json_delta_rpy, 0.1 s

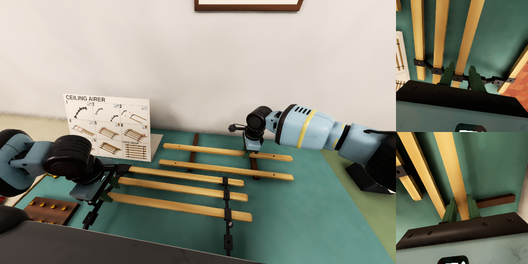R 572 -153 66, 0 0 -100, 100 1 0, 23. L 309 321 110, 0 -1 -100, -100 -1 0, 34. Base. Head 8 44. Camera 172 12 564, 71 10 -69, 14 -99 0

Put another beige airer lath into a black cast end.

{"right": {"position": {"x": -17.5, "y": -12.1, "z": 7.4}, "grip": 0.00}, "left": {"position": {"x": 0.1, "y": -5.2, "z": 0.5}}}
